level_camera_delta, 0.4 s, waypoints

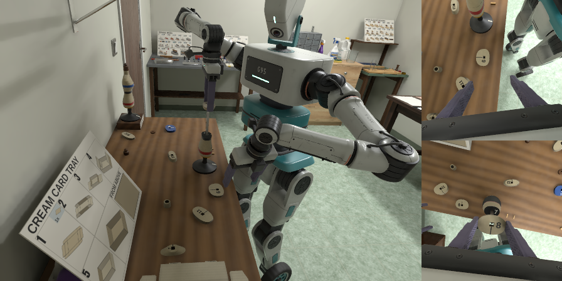R 16 368 959, 1 100 0, -17 0 99, 67. L 133 527 693, -14 92 36, 94 0 34, 93. Base. Camera 667, 3 48 88, 100 -7 0

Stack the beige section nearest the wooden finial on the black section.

R501524500500500500490 L500500500 B500500500
